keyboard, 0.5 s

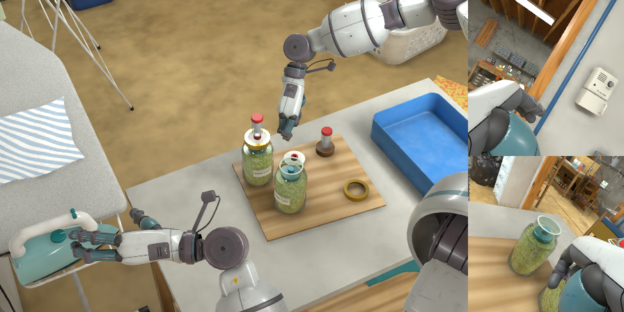R 124 1334 1345, -1 100 -3, -40 -3 -92, 22, tips 24 28 134, 25 87 135, 8 54 93. L -291 1008 758, -73 32 61, 69 30 66, 119, tips 21 14 152, 30 -130 154, 6 -130 154. Base. Camera 1481, -3 73 68, 100 4 0

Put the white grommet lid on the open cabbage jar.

R> f70 w1 e5 x2 thumb 0 1 0 index 0 1 0 middle 0 0 1
